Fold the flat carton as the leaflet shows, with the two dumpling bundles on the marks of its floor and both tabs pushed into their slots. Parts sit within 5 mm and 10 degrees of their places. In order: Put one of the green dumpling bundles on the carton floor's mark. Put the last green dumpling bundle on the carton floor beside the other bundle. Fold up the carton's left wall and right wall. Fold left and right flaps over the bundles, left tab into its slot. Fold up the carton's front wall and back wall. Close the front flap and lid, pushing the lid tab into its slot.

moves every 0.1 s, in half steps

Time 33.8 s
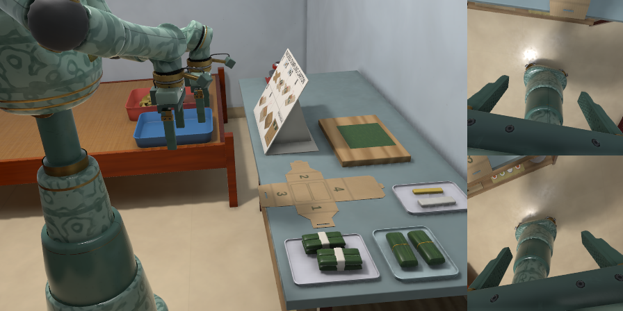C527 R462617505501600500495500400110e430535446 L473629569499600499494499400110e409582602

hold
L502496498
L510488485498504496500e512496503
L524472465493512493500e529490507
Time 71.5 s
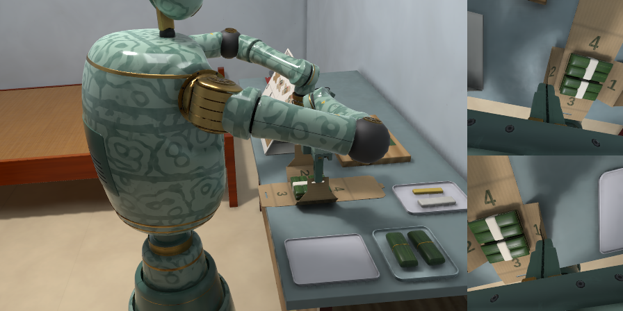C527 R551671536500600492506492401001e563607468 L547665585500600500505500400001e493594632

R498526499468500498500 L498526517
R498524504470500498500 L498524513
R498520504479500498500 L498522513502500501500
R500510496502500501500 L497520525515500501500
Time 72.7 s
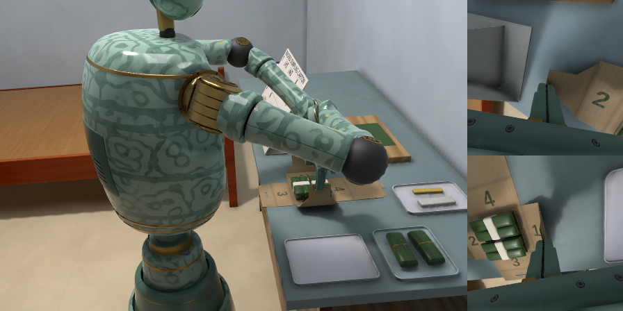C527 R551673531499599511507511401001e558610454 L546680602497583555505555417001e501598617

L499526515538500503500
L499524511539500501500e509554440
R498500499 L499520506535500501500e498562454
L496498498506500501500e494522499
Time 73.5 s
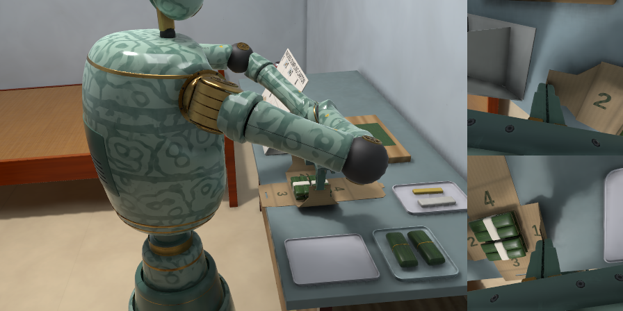C527 R551673531499599510507510401001e558610454 L546677601497584554504554416001e501602616

R500500500500500500540 L501472480463500498540
R500500500500500500540 L500482487479500498540
R500500500500500500540 L500494496491500500526
R498498499500500500517
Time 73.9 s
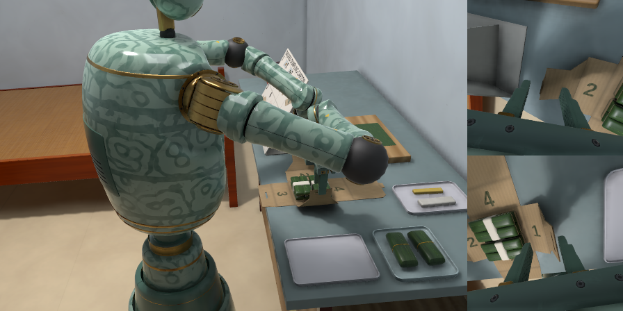C527 R551673531499599510507510401041e558610454 L547674599498591542505542409047e498600623

R498498499
hold
hold
hold
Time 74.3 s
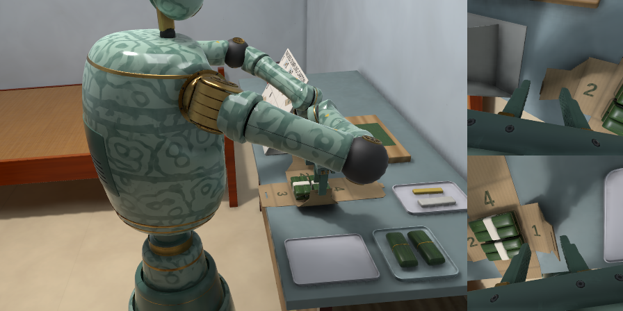C527 R551673531499599510507510401047e558610454 L547674599498591542505542409047e498600623

R500496500 L500494500498500499500
R498480499 L500476496485500499500
R499464497 L500458491472500498500
R499470497 L499466493479500498500
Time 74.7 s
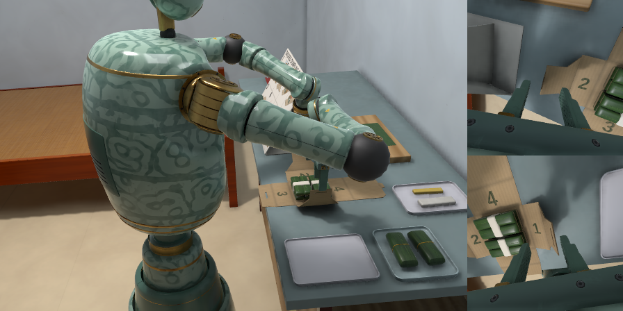C527 R551668531499599511507511401047e559608454 L547669598499595530505530405047e496598628

L499486497
hold
hold
hold
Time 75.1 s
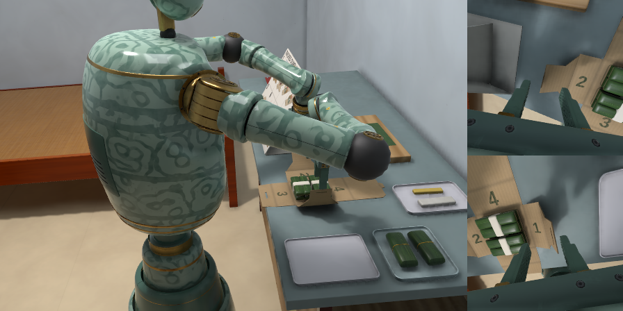C527 R551668531499599510507510401047e559608454 L547668597498596529505529404047e495597629

hold
R497498501 L497500501
hold
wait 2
R502498477 L498500526
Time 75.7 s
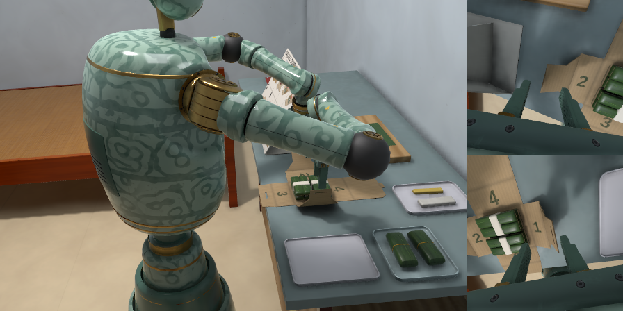C527 R551668531499599510507510401047e559608454 L547668597498596529505529404047e495597629

R506500452497500501500 L499500553
R505504436496502500500 L496504567
R503512435494500499500 L495512569
R503538453 L496540549
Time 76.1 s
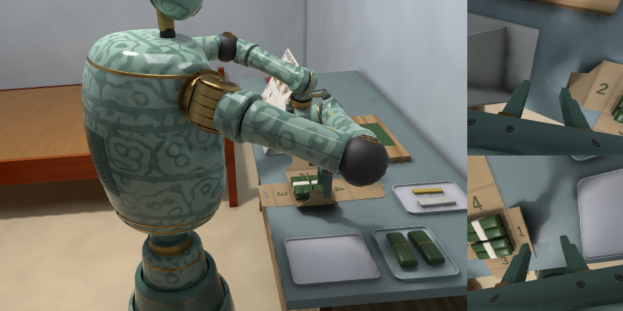C527 R552669519499600508506508401047e554605443 L546670610498596529505529404047e490598636

R502560479 L498566523498498499500
R500556500504502500500 L498564504494500499500
R498536517513502500500 L500546491486500497500
R497512530518500500500 L502518479479500497500
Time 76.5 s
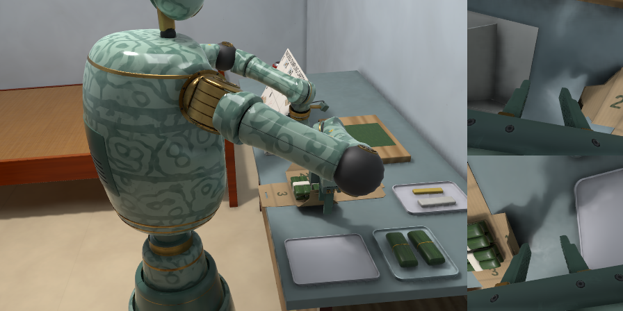C527 R552679518499599511506511401047e552609441 L546682612499597523505523403047e488607637

R498496537518500500500 L501500467474500498500
R498486546517500502500 L501482452470500498500
R496482549517500502500 L502474441468500498500
R496486549517500502500 L504470437468500498500
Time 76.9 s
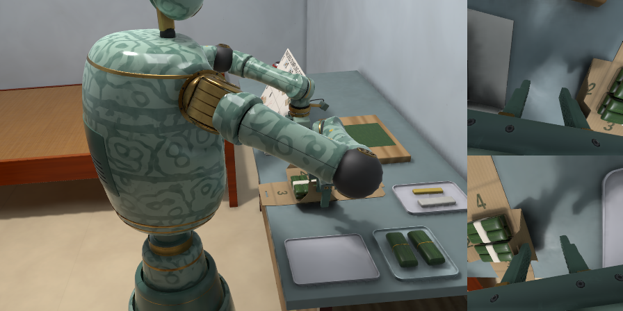C527 R552677527498597524506524403047e552611443 L546679603500600503506503400047e486608638

R496492545518500500500 L503474435466500497500
R497498543518500500500 L503482439466500497500
R498504541520500501500 L501490447468500498500
R497512538521500502500 L502498454471500499500
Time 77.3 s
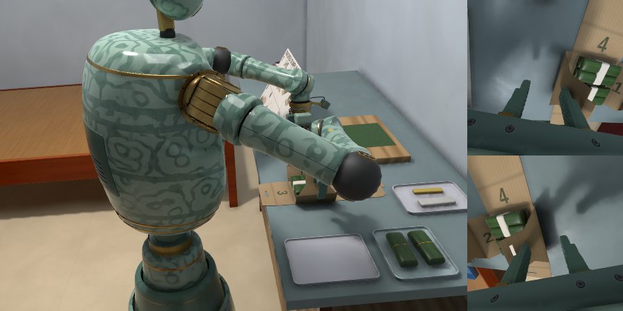C527 R551677537498593536506536407047e553614445 L547675590502598478506478403047e484611639

R499518535521500502500 L502500459471500499500
R498520528521500502500 L501506461474500498500
R498520521518500500500 L501512465477500498500
R498516517513500500500 L501516471479500498500
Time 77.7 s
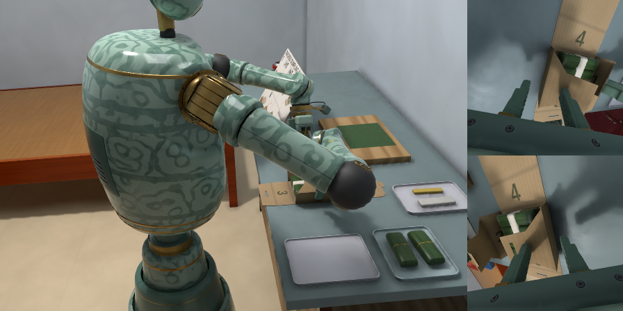C527 R551681543497587550505550414047e550619445 L548677582502592460505460408047e483616638

R499514515511500501500 L501518476480500499500
R498512513 L500518478485500499500
R499510511503500499493 L500516478487500498500
R498508508 L500510478489500499500
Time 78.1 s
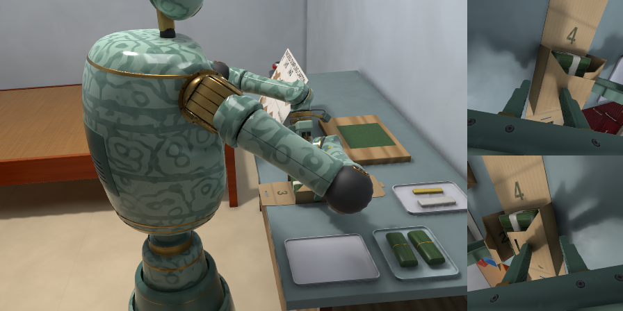C527 R550683546497584554505554416040e550621446 L548680577503586449505449414047e481622636

R499506506 L500506478491500500500
L500502487
L500502496498500499500
R499500502
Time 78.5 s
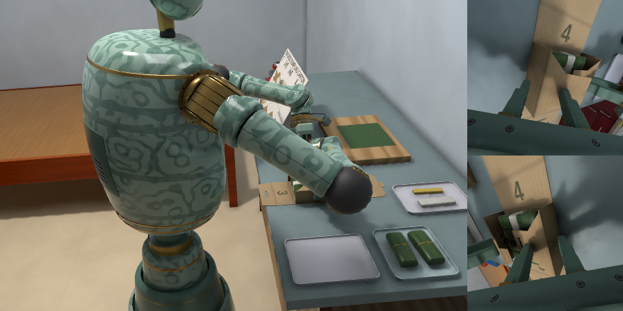C527 R550684547497584554506555416040e550622447 L548681574503584445505445416047e481624634

R499500502500500500497 L500500500500500500493
hold
hold
hold
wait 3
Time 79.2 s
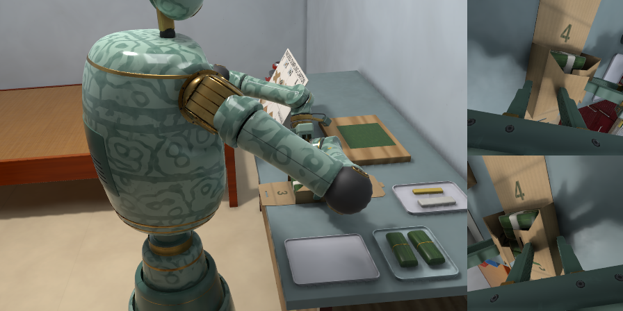C527 R550684547497584555506555416037e550622447 L548681574503584445505445416040e481624634

hold
hold
R501502498
hold
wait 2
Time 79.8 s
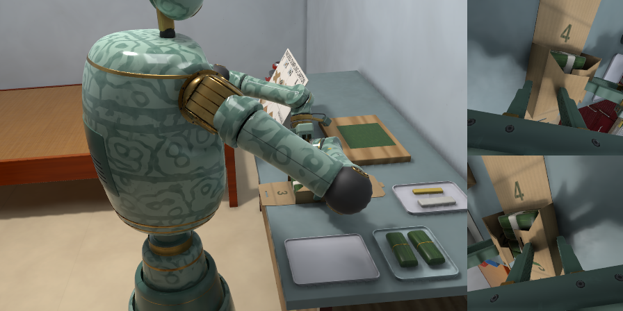C527 R551685547497584555506555416037e550622447 L548681574503584445505445416040e481624634

R498498504 L498504504
R499498506 L499506506
R498498508 L498508508
L499506506
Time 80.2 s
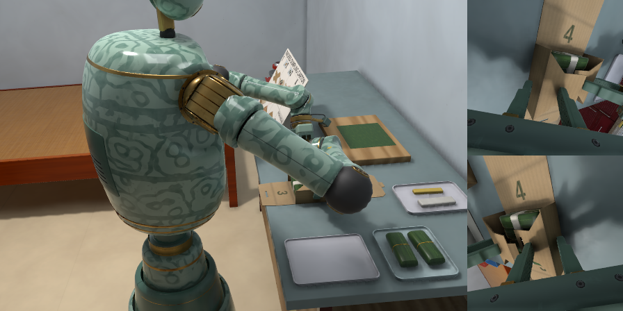C527 R550684548497584554505555416037e550622447 L548682575503584445505445417040e481624635

L498504504
R499500502
L500502500
hold
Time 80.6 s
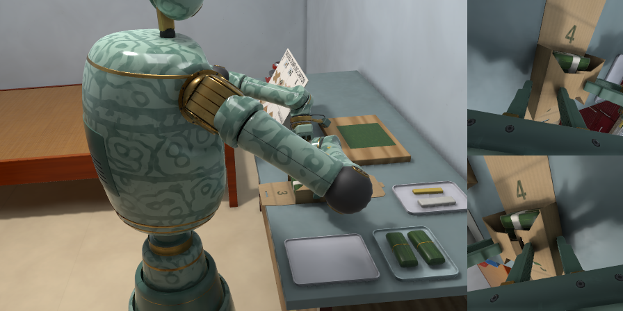C527 R550684548497584554505555416037e550623448 L548683575503584445505445417040e480624635

R500498500500500500497
R500498500500500500509
hold
hold
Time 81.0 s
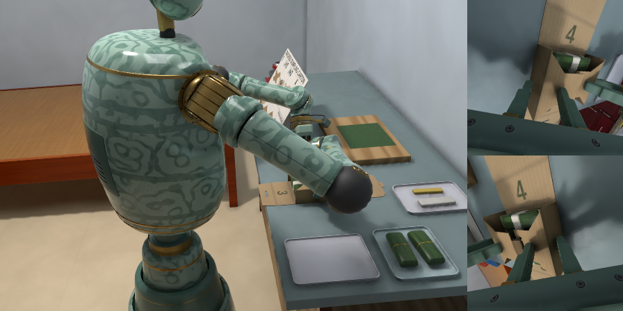C527 R550684548497584554505555416036e550623448 L548683575503584445505445416040e481625634

hold
hold
hold
L501500498
hold
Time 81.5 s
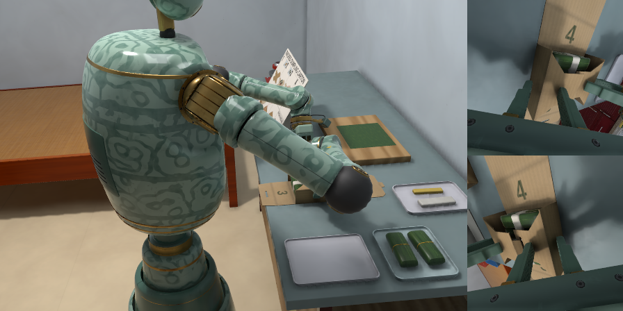C527 R550684548497584555506555416037e550623448 L548683575503584445505445416040e481624634

hold
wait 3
L501502498
hold
L499502497
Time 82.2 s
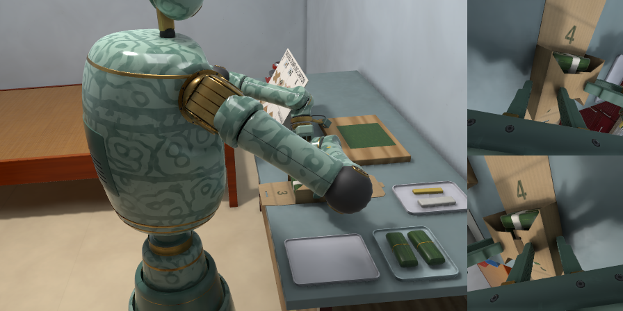C527 R550684548497584555505555416037e550623448 L548683575503584445505445416040e481625634

hold
hold
hold
L499500497
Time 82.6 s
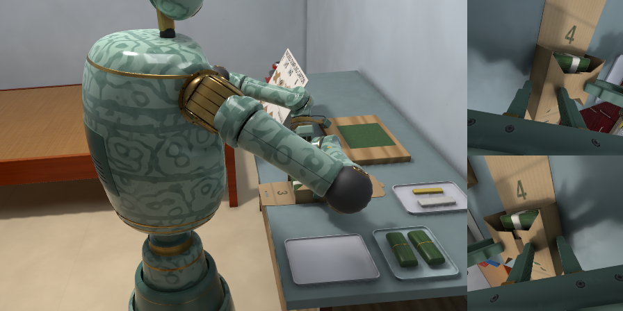C527 R550684548497584555505555416037e550623448 L548683575503584445505445416040e481625634

L500500496
R500498500 L499502493
L499502493
R500498500
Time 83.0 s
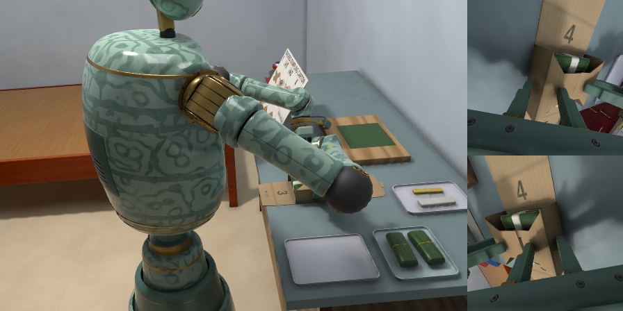C527 R550684548497584555505555416037e550622448 L548684574503584445505445416040e481625634

R500498500 L499502497
hold
hold
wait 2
L500494500
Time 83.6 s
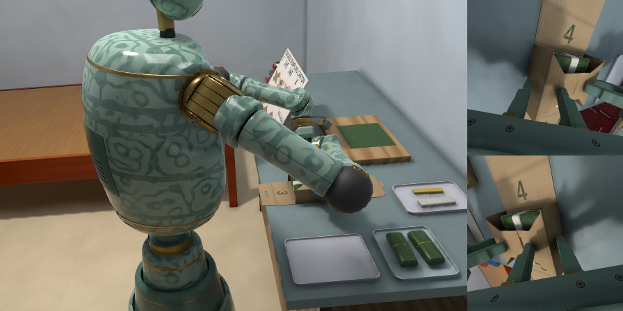C527 R551684548497584554505555416036e550622448 L548684574503584445505445417040e481625633

L499488502
R498498499
hold
hold
hold
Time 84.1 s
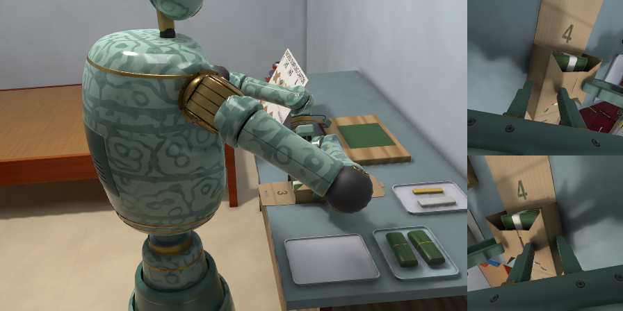C527 R550684548497584554505555416036e550622448 L548682574503584445505445416040e481624634

R499488493 L499486506
R502476487499502502500 L497474514501502498500
R508466484496514505500 L494468517504514495500
R517464484492528507500 L488468516508528493500
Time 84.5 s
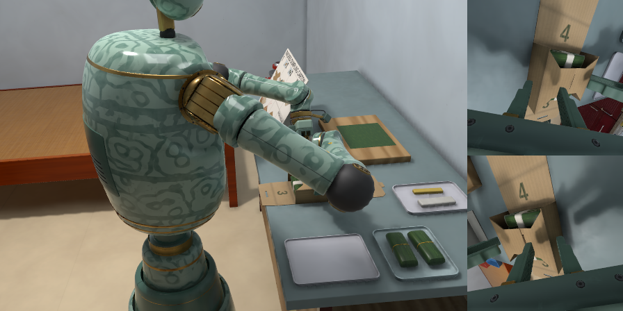C527 R551679546498584554501554416036e550620446 L548678576502584446501446416040e481622636

R534462490488540512500 L476464508512540488500
R548460497484546514540 L463462502516548486532
R555466505484550514540 L455466496518550486500
R561472512484550514540 L450474489518550486500
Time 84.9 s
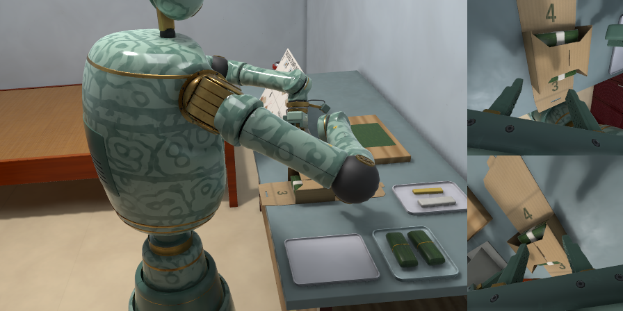C527 R559672545504589545473545415054e553617449 L542671577496589455473455415069e481616639

R561480516482550514535 L447482481518550486500
R562484519482550514500 L448488479518552486500
R561490521484550514500 L450496475518552486500
R560496523484550514500 L451502472516550486500
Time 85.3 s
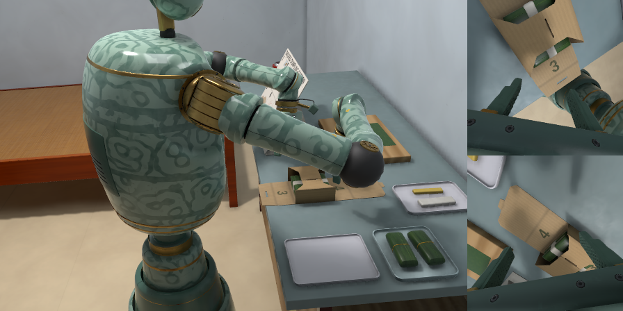C527 R575669549509595530435528429104e559615461 L530668573491595471434473429072e482614639

R558504526482550514500 L455508469515550487500
R555508529482550514500 L459516469517550488500
R552516530484548514500 L466524470518548486500
R549524533484550514500 L469532467516550486500
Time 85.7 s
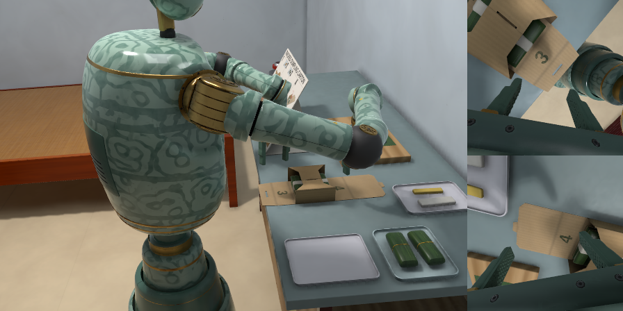C527 R587671555506599514411512456104e562614478 L522671567494599486411488456072e485614636

R540536533483550512500 L479540470516550486500
R529544532483548512500 L486544473516548486500
R517548528488538510500 L494544477514540489500
R506546523492528507500 L498540481511528492500
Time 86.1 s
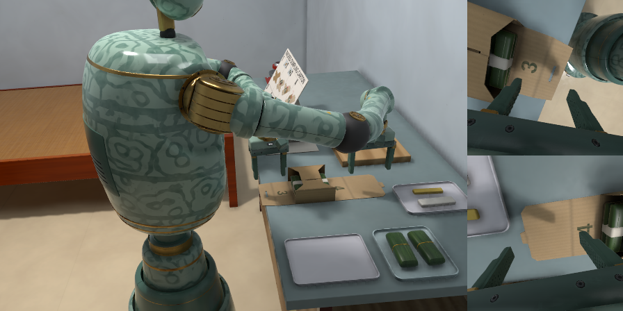C527 R594678561499600503401500485104e560615497 L518679561500600497401500485072e489619628

R500540518495514502500 L501534485504514495500
R497530512498504499500 L502524492
R497518505 L500512496e494516495
hold
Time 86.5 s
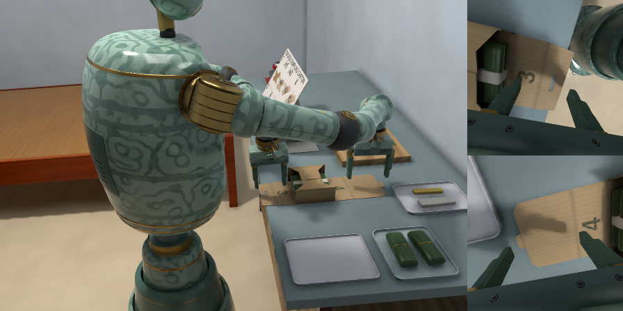C527 R594686564497600500400497495104e557617504 L519686559503600500400503495072e488624625

hold
hold
hold
R504520497 L498518499502502492500
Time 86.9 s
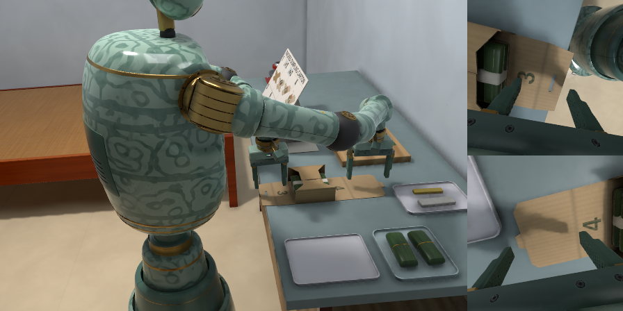C527 R594686564498600500400498494104e557617504 L519686559504600500400504495072e488624625

R504540495 L498534499501502485500
R502542496 L498536499500500487500
R498528499 L502526501
R494514499 L506514501
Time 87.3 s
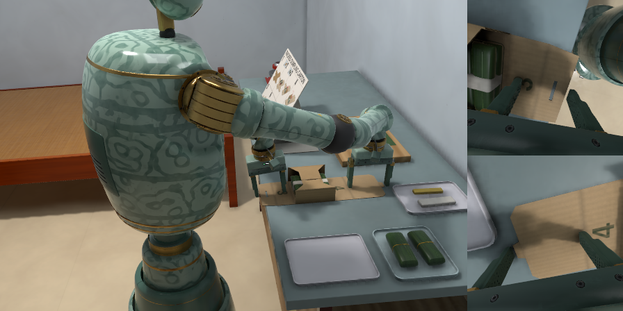C527 R595693564499600500400499494104e555620507 L519693559511599500401511495072e485629625

R490508497 L511504501
R490498497 L509490500
R490490497 L502482501
R498488499499500506500 L494486499
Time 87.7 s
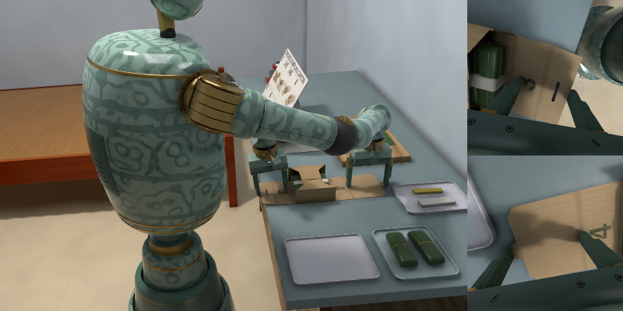C527 R594692563498600500400498494104e556621505 L520691559511599500401511495072e485628625

R502494501501500507500 L492496498
R504504502 L494508499
R503512499 L497514501
R496508498 L502510501
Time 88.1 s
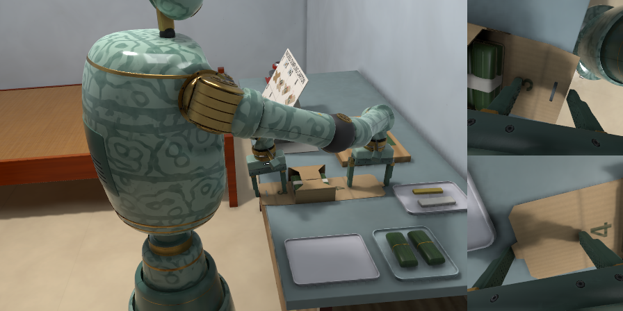C527 R594693564496600500400496494104e555620507 L519693559511599500401511495072e485629625

R492506498 L506502501
R492504498 L509496500
R492498498499500506500 L503492499
R492486498498500517500 L500488500502500492500
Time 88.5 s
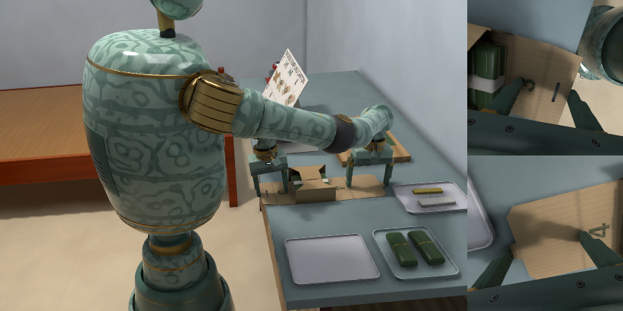C527 R594693563495600500400495494105e555620506 L520692559511599500401511495073e485629625

R494474499498500526500 L498484499501500485500
R493460501499500524500 L500480500501500485500
R492452503500500518500 L502476501501500489500
R489448499 L504470500
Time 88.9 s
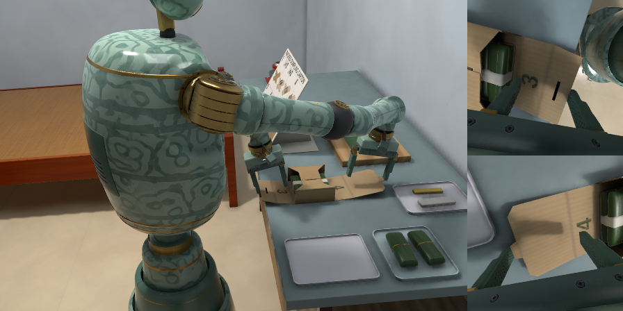C527 R593686563481598499402481494104e555614513 L520689559520598501402520495073e485628627

R485442499500498504500 L507466499502500496500
R479434497500498504500 L512464499501500494500
R470432497499500506500e517482466 L513464500501500489500
R462428497498500508500e516484468 L517462502502500483500
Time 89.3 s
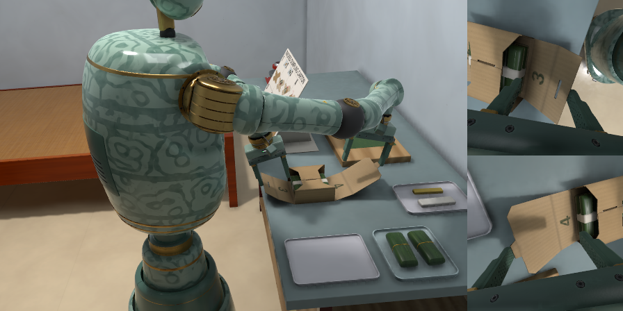C527 R588671563477597499403477494104e559610505 L523680559526596502404526495073e487623627

R453430497499500511500 L520462501501500480500
R445438495499500511500 L524464501502500479500
R438446494498500508500 L529468501502500479500
R443458494 L527478500
